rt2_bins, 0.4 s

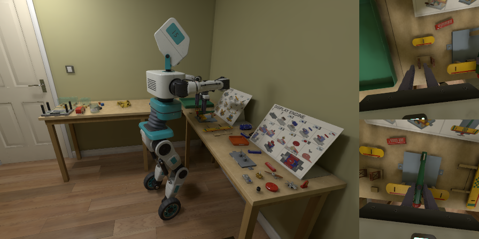R 430 -1 78, 0 0 -100, -30 -95 0, 26. L 505 211 88, 0 0 -100, -30 -96 0, 30. Base. Camera -490 -1144 563, 47 81 -36, 87 -50 2

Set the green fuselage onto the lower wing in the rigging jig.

0 128 128 126 128 128 128 160 128 128 128 128 128 128 194 128 128 128
